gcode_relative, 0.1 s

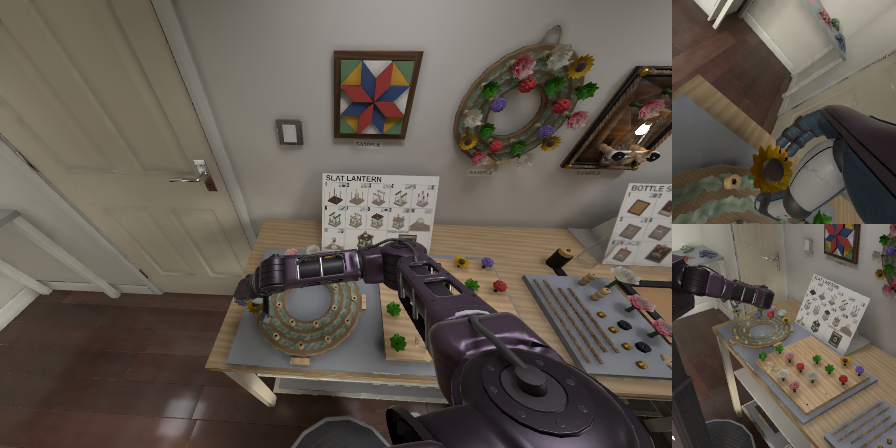R 487 31 128, 11 -8 -99, 58 81 0, 47, tips 13 9 104, 20 69 106, 5 68 105, -8 35 49, -18 34 45. Base. Head -26 44. Camera 125 -37 710, 65 -31 -70, -44 -90 0

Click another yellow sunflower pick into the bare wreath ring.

G91 G1 X0.1 Y0.2 Z-0.3 A0.0 B0.0 C0.0 S31.9
